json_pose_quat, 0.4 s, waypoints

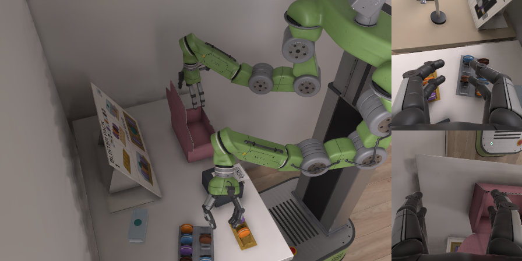R 386 -450 98, 0 0 -100, 0 100 0, 126, tips 18 -74 147, 18 74 147, -18 74 147, -18 -74 147. L 580 165 132, 31 56 -77, 93 -34 13, 47, tips 18 31 147, 18 -31 147, -18 -32 147, -18 31 147. Base. Camera 930 678 1192, -31 -62 -72, -89 45 0
{"right": {"position": [0.386, -0.450, 0.098], "rotation": [0.001, 0.000, -1.000, -0.001], "gripper": 0.126, "thumb": [0.018, -0.074, 0.147], "index": [0.018, 0.074, 0.147], "middle": [-0.018, 0.074, 0.147], "ring": [-0.018, -0.074, 0.147]}, "left": {"position": [0.580, 0.165, 0.132], "rotation": [0.141, -0.758, -0.558, -0.306], "gripper": 0.047, "thumb": [0.018, 0.031, 0.147], "index": [0.018, -0.031, 0.147], "middle": [-0.018, -0.032, 0.147], "ring": [-0.018, 0.031, 0.147]}, "base": [0.000, 0.000, 0.000]}

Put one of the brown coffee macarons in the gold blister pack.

{"right": {"rotation": [0.000, 0.000, -1.000, 0.000]}, "left": {"position": [0.626, 0.153, 0.101], "rotation": [0.089, -0.765, -0.522, -0.367], "gripper": 0.046, "ring": [-0.018, 0.032, 0.147]}}
